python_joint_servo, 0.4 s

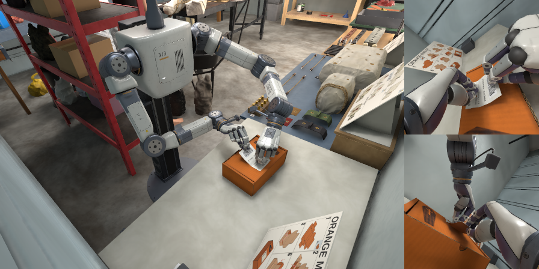R joints 25 3 -77 91 -72 -93 80, 515 32 896, 82 -31 -49, 50 -6 87, 0, tips 14 38 124, 22 51 125, 5 52 125, -10 43 56, -22 42 51. L joints 61 33 -73 82 96 -45 -42, 589 34 874, 7 -21 -98, -26 94 -22, 0, tips 16 -45 123, 24 -50 126, 7 -50 125, -10 -42 56, -22 -42 52. Torso joints 707. Base. Camera 901 -547 1555, -57 51 -65, 70 72 -5
right.servo_j([0.441, 0.061, -1.335, 1.583, -1.260, -1.617, 1.401])
right.gripper.move(0.000)
right.move_thumb(0.014, 0.038, 0.124)
right.move_index(0.022, 0.051, 0.125)
right.move_middle(0.005, 0.052, 0.125)
right.move_ring(-0.010, 0.043, 0.056)
right.move_little(-0.022, 0.042, 0.051)
left.servo_j([1.060, 0.575, -1.280, 1.430, 1.684, -0.777, -0.735])
left.gripper.move(0.000)
left.move_thumb(0.016, -0.045, 0.123)
left.move_index(0.024, -0.050, 0.126)
left.move_middle(0.007, -0.050, 0.125)
left.move_ring(-0.010, -0.042, 0.056)
left.move_little(-0.022, -0.042, 0.052)
torso.move(0.707)
base.move(0.000, 0.000, 0.000)

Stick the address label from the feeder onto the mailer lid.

right.servo_j([0.443, 0.061, -1.332, 1.582, -1.255, -1.613, 1.401])
right.gripper.move(0.017)
right.move_thumb(0.015, 0.028, 0.124)
right.move_index(0.023, 0.060, 0.125)
right.move_middle(0.005, 0.061, 0.125)
right.move_ring(-0.010, 0.041, 0.061)
right.move_little(-0.022, 0.040, 0.055)
left.servo_j([1.047, 0.563, -1.286, 1.406, 1.684, -0.775, -0.753])
left.move_thumb(0.017, -0.060, 0.116)
left.move_index(0.021, -0.040, 0.122)
left.move_middle(0.006, -0.041, 0.121)
left.move_ring(-0.010, -0.043, 0.056)
left.move_little(-0.021, -0.042, 0.051)
